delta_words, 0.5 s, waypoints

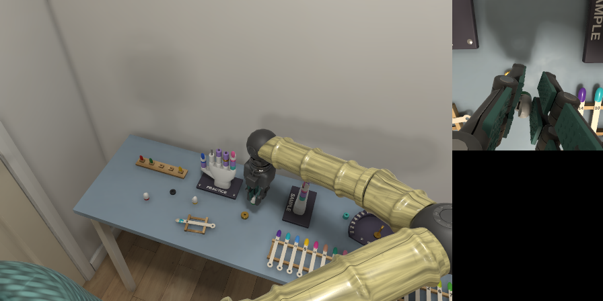R 101 928 662, 0 100 1, 80 0 -61, 17. Base. Camera 1824, 0 74 68, 100 0 0

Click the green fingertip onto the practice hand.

R left 71 up 80 away 25 ccw 46 close 8
